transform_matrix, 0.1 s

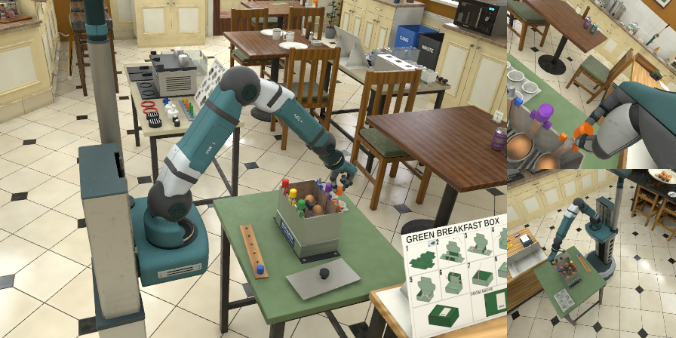R 646 111 243, 0 10 -99, 100 1 0, 8, tips 15 30 124, 15 61 125, 7 44 63. Base. Camera -90 -942 1033, 32 80 -51, 94 -34 5
matrix: -0.014 1.000 0.001 0.646 0.994 0.014 0.105 0.111 0.105 0.003 -0.995 0.243; gripper: 0.008; thumb: 0.015 0.030 0.124; index: 0.015 0.061 0.125; middle: 0.007 0.044 0.063
base: 0.000 0.000 0.000

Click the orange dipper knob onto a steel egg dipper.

matrix: -0.017 1.000 0.003 0.646 0.995 0.016 0.103 0.110 0.103 0.005 -0.995 0.242; gripper: 0.000; thumb: 0.020 0.068 0.105; index: 0.023 0.025 0.104
